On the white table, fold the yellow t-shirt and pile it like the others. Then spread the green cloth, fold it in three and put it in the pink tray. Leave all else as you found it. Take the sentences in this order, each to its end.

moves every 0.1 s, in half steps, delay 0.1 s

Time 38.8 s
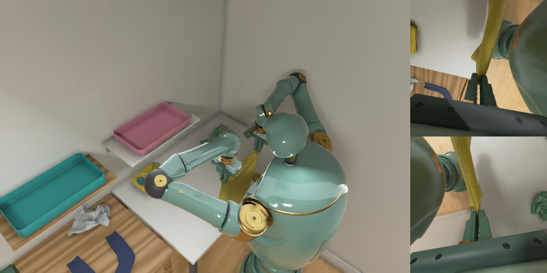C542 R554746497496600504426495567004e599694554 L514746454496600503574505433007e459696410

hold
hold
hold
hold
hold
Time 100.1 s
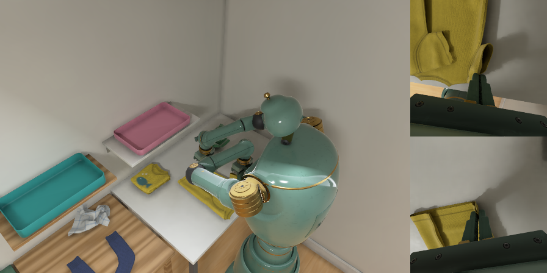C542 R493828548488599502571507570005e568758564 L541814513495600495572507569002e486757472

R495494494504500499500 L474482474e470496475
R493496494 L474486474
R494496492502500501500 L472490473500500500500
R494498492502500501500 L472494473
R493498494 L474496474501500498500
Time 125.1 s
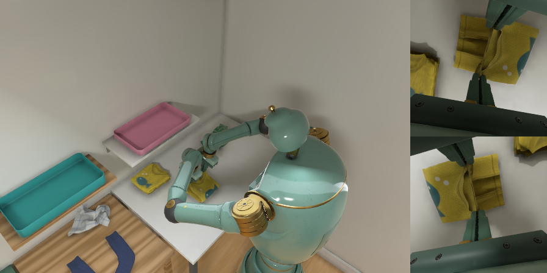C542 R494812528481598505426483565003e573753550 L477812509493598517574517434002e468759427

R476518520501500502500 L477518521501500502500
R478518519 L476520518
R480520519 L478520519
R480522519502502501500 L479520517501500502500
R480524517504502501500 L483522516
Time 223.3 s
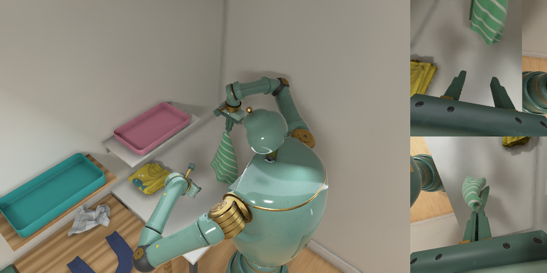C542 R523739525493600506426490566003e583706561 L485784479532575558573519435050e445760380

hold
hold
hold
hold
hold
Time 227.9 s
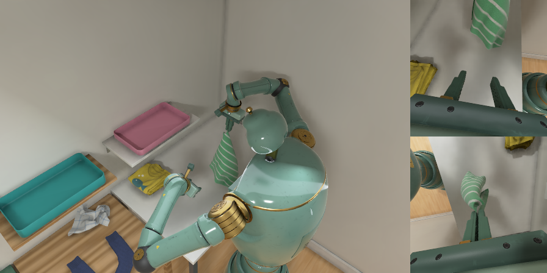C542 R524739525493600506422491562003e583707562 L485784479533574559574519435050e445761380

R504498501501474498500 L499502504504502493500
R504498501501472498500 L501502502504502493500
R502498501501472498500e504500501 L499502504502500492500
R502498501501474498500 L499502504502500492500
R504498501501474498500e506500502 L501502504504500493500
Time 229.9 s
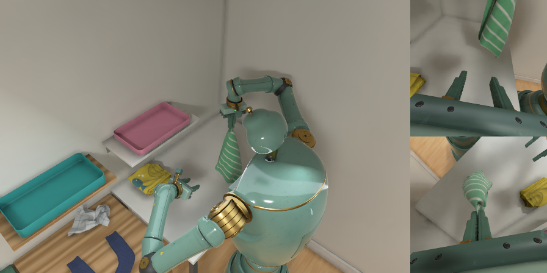C542 R526738527497600501408497461003e587706562 L484787484554552567575506435047e451767376

R503498503501474498500e504494499 L499502504504502493500
R501498502499474498500 L499502504502500492497
R504498501499472498500 L499502502502500492500
R504498501501472498500e506494500 L501502504504500493500
R504498501500472500500 L499500504505500491500
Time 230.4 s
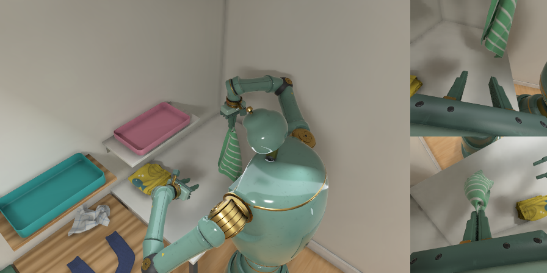C542 R527738528499600500421499438003e587705562 L484788485558546567575502434044e452769376

R504496501500476500500 L499500504504500493500
R502498501501484498500e502498501
L500500500501500498500
hold
hold
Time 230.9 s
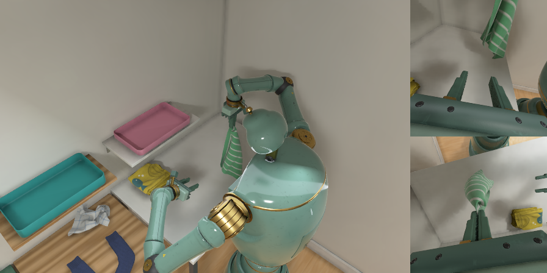C542 R528737528500600500433500425003e588704562 L483788486560541569575500434044e453771377

hold
hold
hold
hold
hold
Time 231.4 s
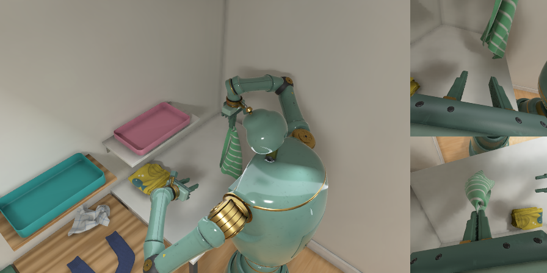C542 R528737528500600500433500426003e588704561 L483788486560541569575500434044e453771376

hold
hold
hold
hold
hold
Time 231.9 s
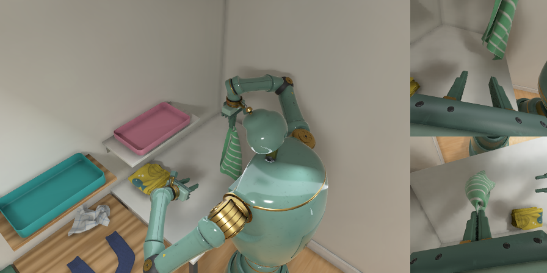C542 R528737528500600500433500426003e588704561 L483788486560541569575500434044e453771376

hold
hold
hold
hold
hold
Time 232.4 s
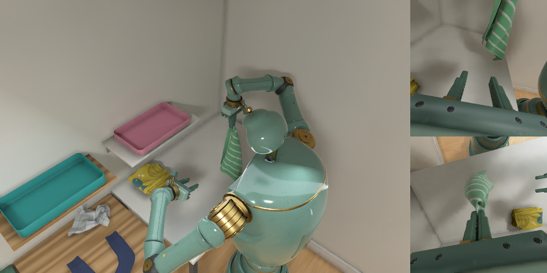C542 R528737528500600500433500426003e588704561 L483788486560541569575500434044e453771376

hold
hold
hold
hold
hold
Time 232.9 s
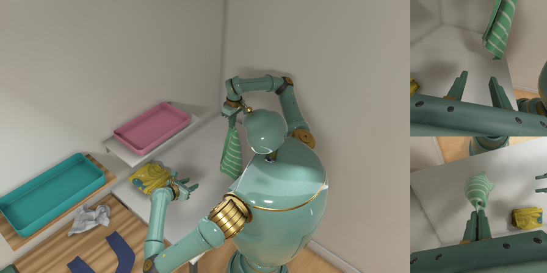C542 R528737528500600500433500426003e588704561 L483788486560541569575500434044e453771376

hold
hold
hold
hold
hold
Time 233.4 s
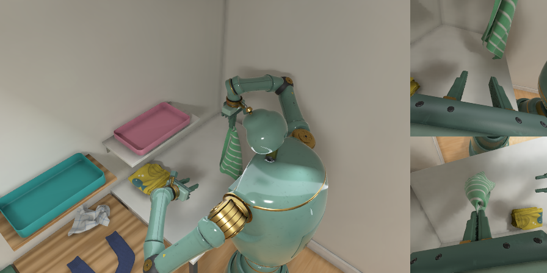C542 R528737528500600500433500426003e588704561 L483788486560541569575500434044e453771376

hold
hold
hold
hold
hold
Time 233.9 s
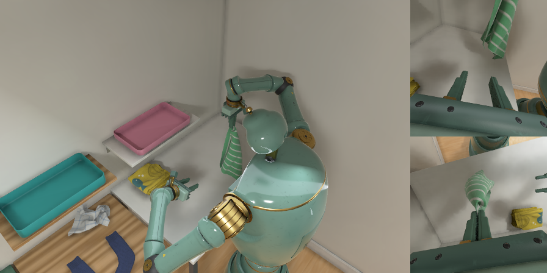C542 R528737528500600500433500426003e588704561 L483788486560541569575500434044e453771376

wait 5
L515502513502500499497
L528504527
L532506532503500497500
L532506532503500497495
L533506530503500497500
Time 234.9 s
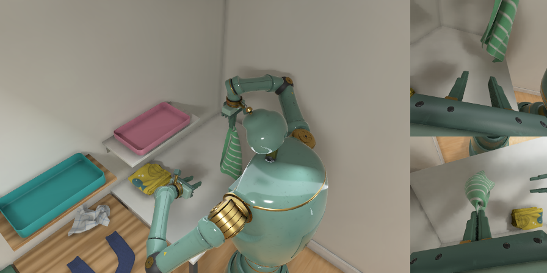C542 R528737528500600500433500426003e588704561 L487789490561539569575500434041e455775381

L531504530505500497497
L530504532505500497500
L530506532503500497497
L530506532503500497500
L531506530503500497500
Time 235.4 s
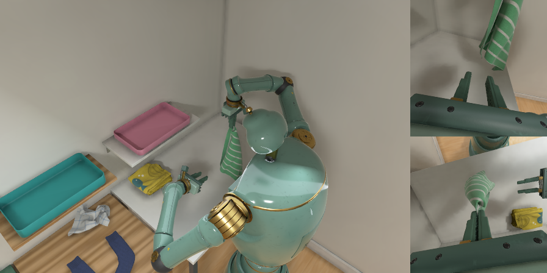C542 R528737528500600500433500426003e588704561 L496791500563534570575500433030e458780390

L533506530505500497500
L531506530505500497495
L531504530503500497500
L530506532503500497497
L530506532503500497500
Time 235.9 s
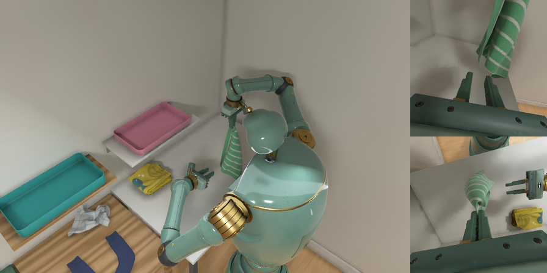C542 R528737528500600500433500426003e588704561 L505792508564530571574500433025e463785398

L529506529503500497500
L518502518
hold
L501498498
hold
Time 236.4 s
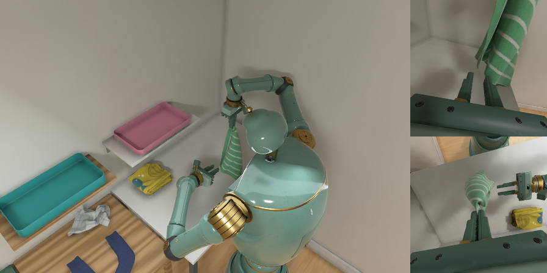C542 R528737528500600500433500426003e588704561 L511794514565527571574500433022e467788404

hold
hold
hold
L507502506
L513504514
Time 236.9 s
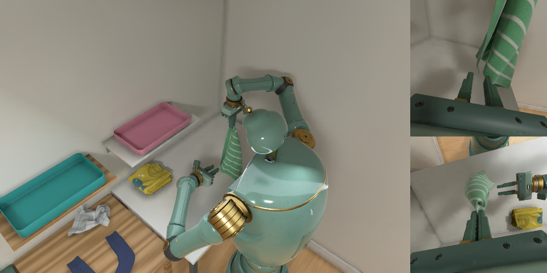C542 R528737528500600500433500426003e588704561 L511794514565527571574500433022e467788404

L515504519502498501500
L517502520
L516504517
L516502517
L514504517
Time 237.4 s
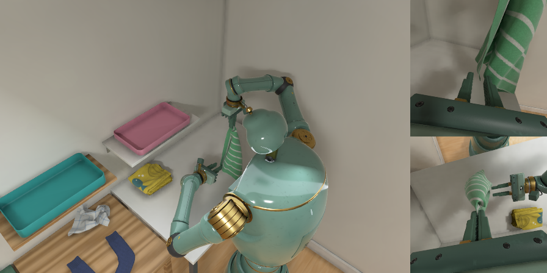C542 R528737528500600500433500426003e588704561 L515795519564526572575500433022e470789408

L516502517
L516504517
L514504517
L510502509
hold
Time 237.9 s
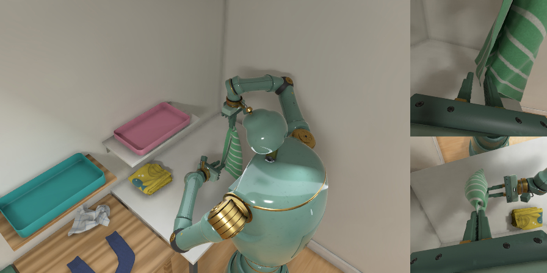C542 R528737528500600500433500426003e588704561 L519796524564526572575500433022e473790413

hold
hold
hold
hold
hold
